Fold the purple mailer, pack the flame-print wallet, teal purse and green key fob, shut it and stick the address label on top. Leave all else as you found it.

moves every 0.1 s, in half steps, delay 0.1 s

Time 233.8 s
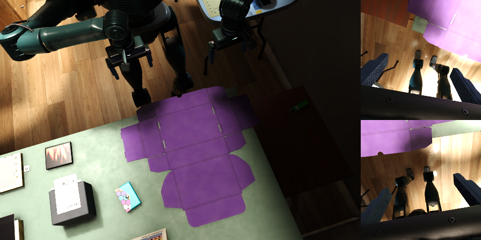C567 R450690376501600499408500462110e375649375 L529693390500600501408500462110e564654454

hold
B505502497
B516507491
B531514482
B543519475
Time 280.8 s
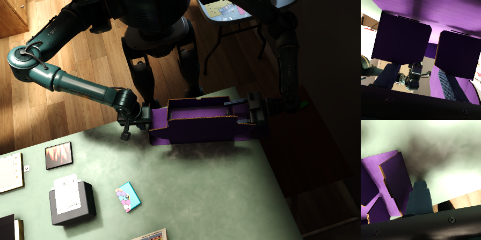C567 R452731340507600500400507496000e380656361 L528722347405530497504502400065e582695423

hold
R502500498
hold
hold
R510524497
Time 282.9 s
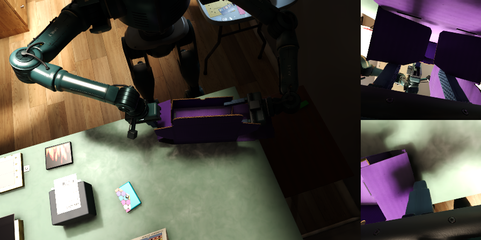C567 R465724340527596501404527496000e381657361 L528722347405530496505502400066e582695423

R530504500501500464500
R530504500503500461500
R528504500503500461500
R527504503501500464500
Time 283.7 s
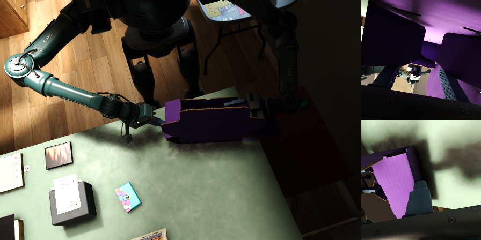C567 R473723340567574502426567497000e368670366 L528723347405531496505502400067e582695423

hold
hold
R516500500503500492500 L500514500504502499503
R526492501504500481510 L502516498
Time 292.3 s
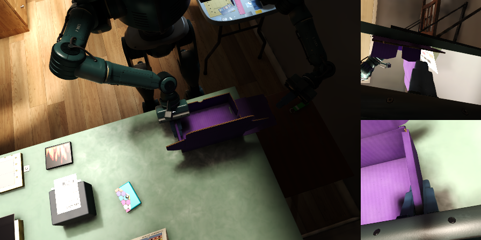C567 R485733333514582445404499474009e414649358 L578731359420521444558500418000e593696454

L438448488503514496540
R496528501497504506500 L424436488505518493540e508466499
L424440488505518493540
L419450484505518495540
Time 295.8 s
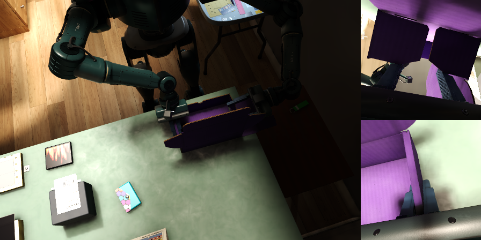C567 R484733332515581444403499474010e414649357 L532722348408530475527502404059e588694435

R503502494500500500506 L503506494500500500500
hold
R505500493
L500506502502500500500
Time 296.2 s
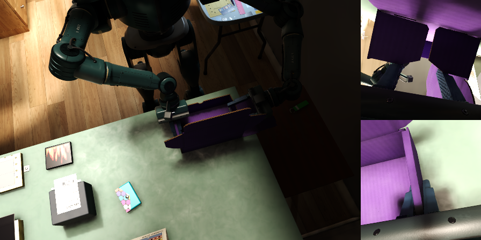C567 R485734332514582445404499474010e413649357 L533722348408530474527502404058e589694436

hold
R504498499498500500510
R506496499498500498500
R508498501498498498514
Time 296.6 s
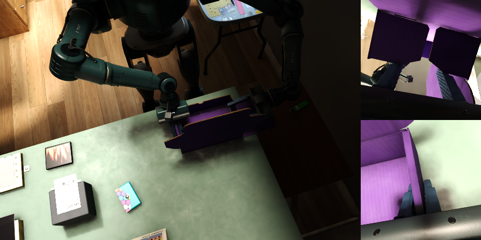C567 R485733332514582445403499474018e414649357 L533722348408530475527502404059e588694435

R508496501
R506496501
hold
R502500498
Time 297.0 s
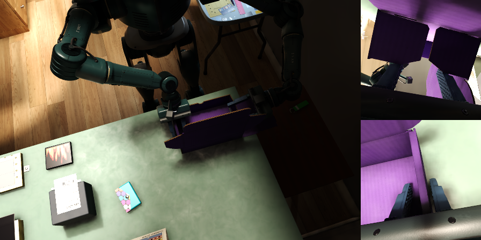C567 R487732332516582444404500473032e414649358 L533722348408530475527502404059e588694435

hold
hold
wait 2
R498502502
hold
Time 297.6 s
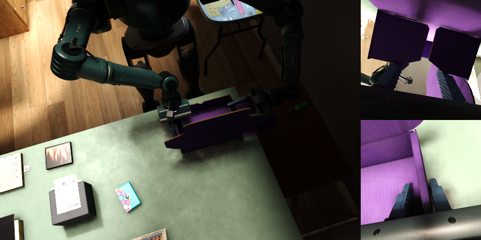C567 R487732332515582444404500473032e415649358 L533722348408530475527502404059e588694435

hold
hold
R498508498499504504500 L502508500502500500503
R498516498497506508500
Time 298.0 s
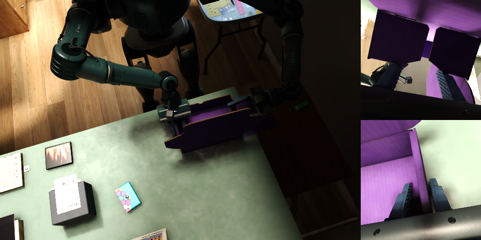C567 R486732332515581444404500473032e414649358 L533722348408530475527502404059e588694435

R500522500
R500528500 L502510500
R500536500
R500540500
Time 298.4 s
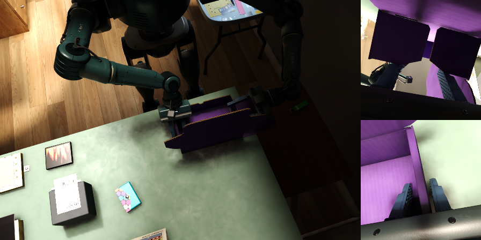C567 R486734332511582443403496475032e417649358 L533722348408530475527502404062e588694435

R500540500
R500540498
hold
hold
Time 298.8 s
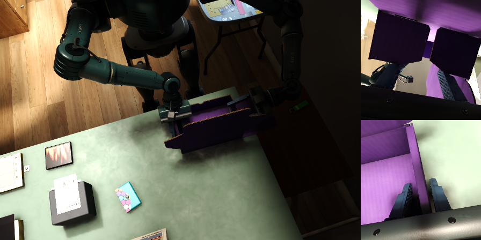C567 R486734333511583446403497475032e417650357 L533722348408530474527502404062e588694435

hold
L492514497
R501534496494502501540 L483512496502500500460
R501518494506500501540 L494486499502498500460
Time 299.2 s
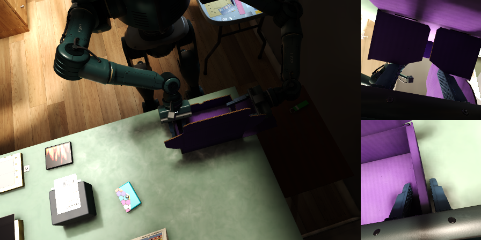C567 R486734333511584446403497475032e417650357 L531722348408530474527502404062e588695435

R501498494518500502540 L519456504502494500460
R505482493525498503540 L556448509498484502460
R508468499529498504540 L581468520496478503460
R513476504531498506539 L594490526496476503466
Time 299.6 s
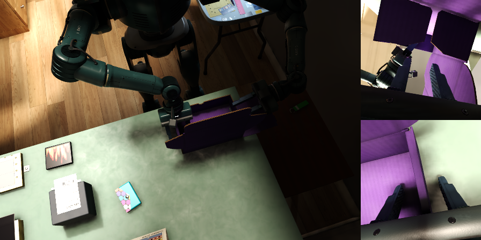C567 R487732332510592461404499473066e414650357 L538715349410530467535502406030e591692440

R519490508533500508500 L596504524496478503500
R523504509533500508500 L591524518497482504500e509492541
R528508511533500508500 L589542519497484504500
R528518511529500508500 L583552517497486504500
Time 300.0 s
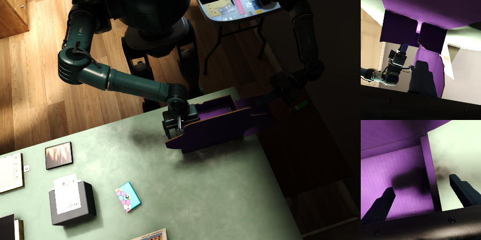C567 R491730334504599485404500473100e417653357 L558717354416526453549500413000e594689452

R523526509525500507500 L579556518497488506500
R515536504515500504500 L577558516497488506500
R504540501 L571556515499488504500
R500528500 L544536510
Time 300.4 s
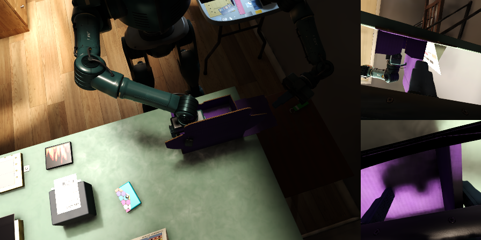C567 R495736335500600500404500473100e425661356 L575729357419522445557501418000e594693454

R498522500 L516514502
L501504496500500500500
hold
L502506498
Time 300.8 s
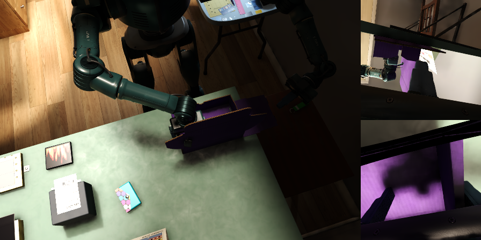C567 R495736335503600500404503473100e424662356 L578731358421521443558500419000e593695454

L501528496
L501552494
L501564492
L497560490
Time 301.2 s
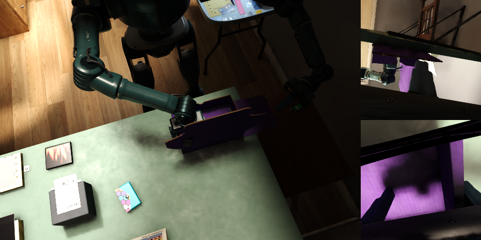C567 R495736335503600500404503473100e424662356 L579738358421521443558500419000e592698452

L468536484
L434514476
L418500474
L420496476e503494506
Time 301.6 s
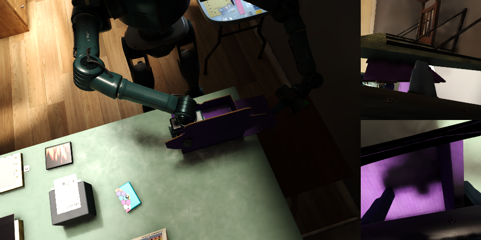C567 R495736335503600500404503473099e424662356 L569744354420521443558500419000e590702449

L443480481500500498500
L466466488497502492500
L479462491487510476500
L472466489472520459500
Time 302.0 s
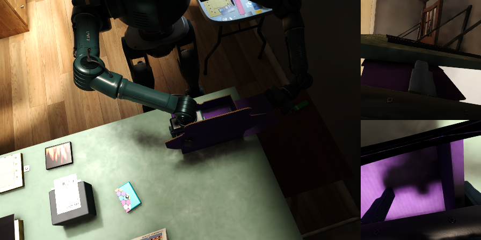C567 R495736335503600500404503473099e424662356 L560739352421524444557497418000e591699451

L468470488462528453500
L468480488460534453500
L472486487458534453500
L485484490458534453500
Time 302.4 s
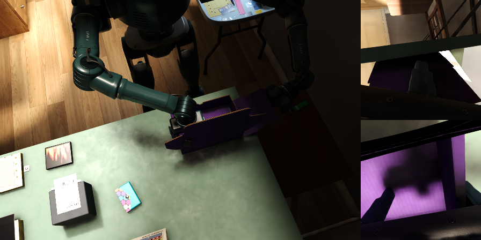C567 R495736335503600500404503473100e424662356 L554734350420537454531460414000e592695449

L485486494458538457500
L483486494460542459500
L481488494462544459500
L481488492463544461500
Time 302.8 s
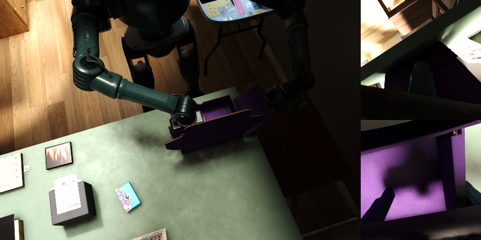C567 R495736335503600500404503473099e424662356 L551730349422550463491432427000e592693444

L481490492463546464500e494486469
L481490492463550466500
L481490492464552468500
L479490493466550472514
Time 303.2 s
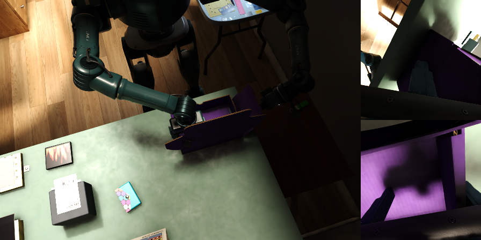C567 R495736335503600500404503473099e424662356 L547728348425561474452423458000e590691438

L483486494478534483500
L492480497489518493526
L498480498494506499500
L500482498496502503522
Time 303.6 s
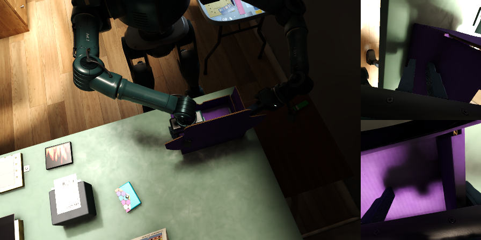C567 R495736335503600500404503473099e424662356 L544724347428566480437425481024e589690433

L500486498
L497490494500500502519
L487494494502500498500
L477498491503500494511
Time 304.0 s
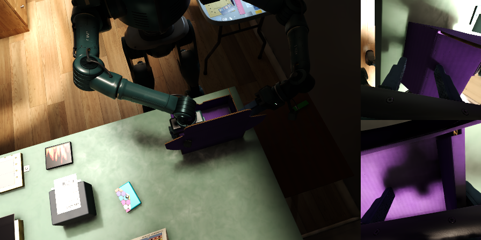C567 R495736335503600500404503473099e424662356 L544722347427566480437424482054e589689433

L466510488506500483500
L460520487509500473500
L466524488510500466500
L479528491509500462495
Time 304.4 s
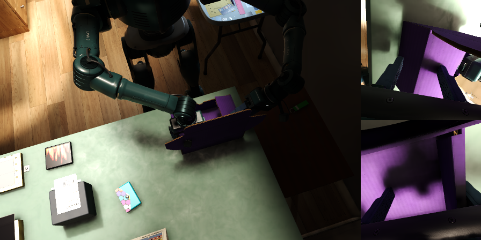C567 R495736335503600499404502473099e424662356 L537723345438576482427435479061e587687429

L491526495507500463500
L497524496507500463492
L502522498507498461500e486472474
L502518498505498463500
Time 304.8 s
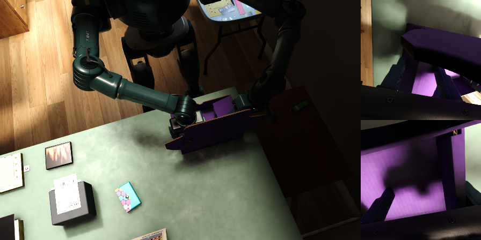C567 R495736335503600499404503473099e424662356 L535727345460591487412458476052e584683422

L504512497503500477500
L504508499501500492500
L504506499
hold
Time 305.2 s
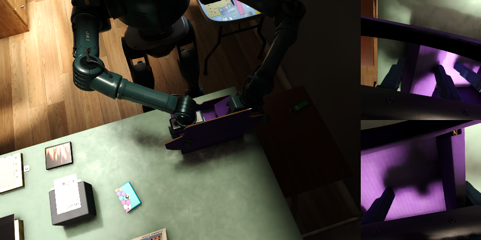C567 R495736335503600499404503473099e424662356 L535728345473596488408471475052e582679419

L504506499500500498495
L504512497498500488500
L504520497495498474493
L504522499490496467500
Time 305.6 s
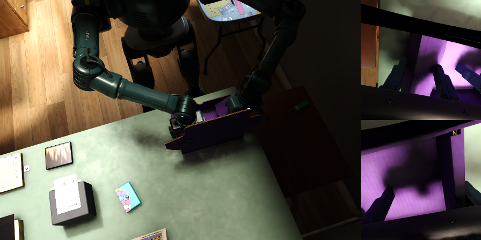C567 R495736335503600499404503473099e424662356 L535729345479597486406476475043e582679419

L506522499486496468490
L510518501480494468491
L508516499474494471490
L512512500469496478500
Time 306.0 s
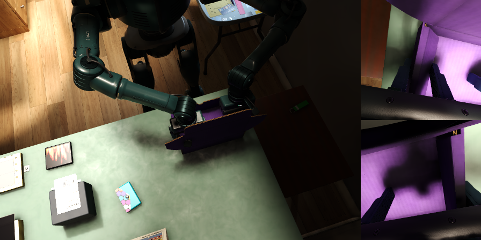C567 R495736335503600499404503473100e424662356 L536732345503596473404496474033e582677418

L516502502464498485467
L516494502464500489500
L516490502470500488500
L510492499481500490500
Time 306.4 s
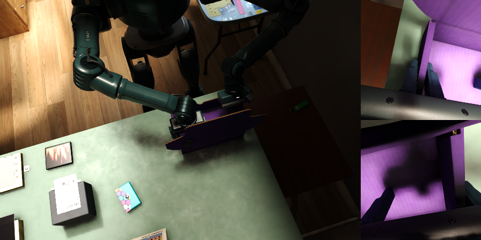C567 R495736335503600500404503473100e424662356 L539732346513586450404499473009e586678424

L503496496491500495497
L501508496
L501522496
L502536498
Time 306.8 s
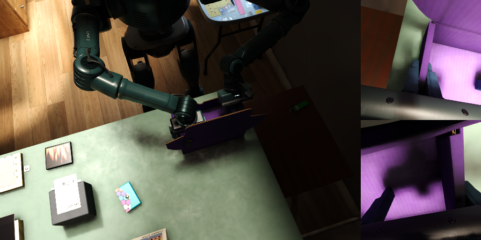C567 R495736335503600499404503472100e425662356 L540732346516583447404500473009e586678425

L504548497
L504556499502498498507
L504558499504496497500
L504544499505496495500
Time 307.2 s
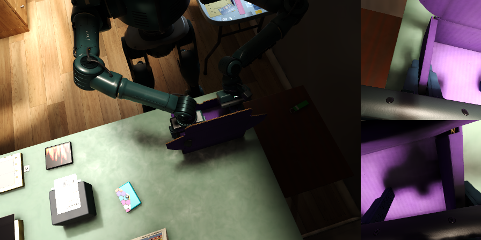C567 R495736336503600499404503473100e425662356 L540735346517581444404501472010e586680425

L504542499505494493500
L504542499
hold
L504538499
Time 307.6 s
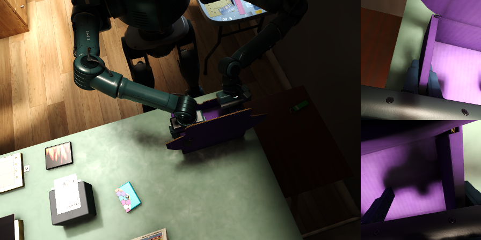C567 R495736336503600499404503473100e425662356 L540735346518582445404502472010e586681425

L504532499
hold
hold
R496476501 L504536499503494496521
R496430501e499450510 L504542499
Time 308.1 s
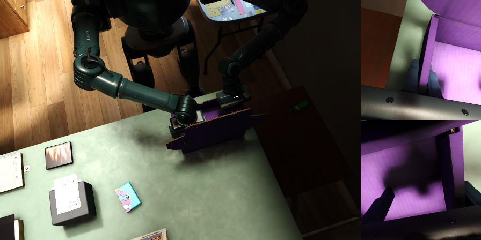C567 R495736336503600499404502473100e425662356 L540735346518582445404502472009e586681425

R500396498
R494398501500502502510 L504532499501496496500
R465420492500514502500 L502500502504498499500
R434446486500524502500 L501460506508500503500
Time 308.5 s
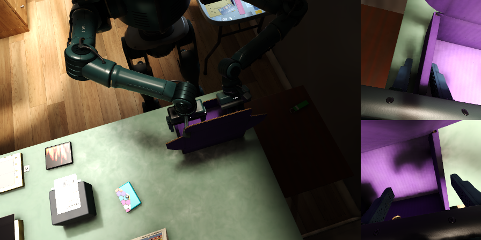C567 R493716337501600499403501474105e423651358 L540736347518584448404503471030e586680424

R409474484500534500500 L501420508509502505500
R397494483500538500500 L502406518513502506500
R395506481500540500500e410490508 L522420529523500509500
R394508479500540500500e411492514 L544436543534500512500
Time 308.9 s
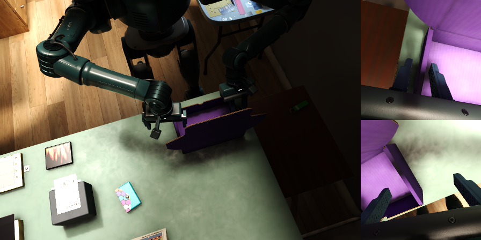C567 R474711333500600499400500499110e406646358 L540721349514589457404501473030e587674425

R395506481502540500500e414496517 L561450553540500513500
R393506482502540502500 L566458558544500514500
R395506481500540502500 L568462558546500514500
R395508481500540502500 L566466554542500513500
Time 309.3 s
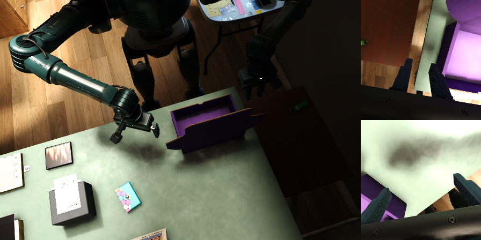C567 R451712329501600499404501528110e387645362 L553710360505599484404500473030e590668431

R393506482500540500500 L543478537527500509500
R395506481500538500500
R395506481500538500500e436508537
R395506481500540502500e440510538
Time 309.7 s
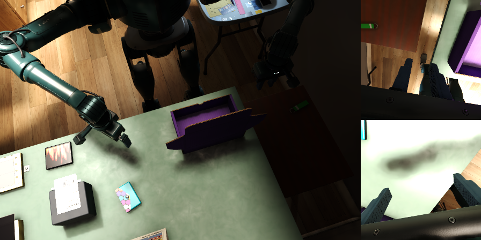C567 R429714325501600499416501555110e371648369 L560706366499600500404500473030e590666433

R395506481500540502500e442526536
R395506481500540502500e444538534 Le498492500
R393506482500540500500e450532535 L500500500
R395506481500540500500
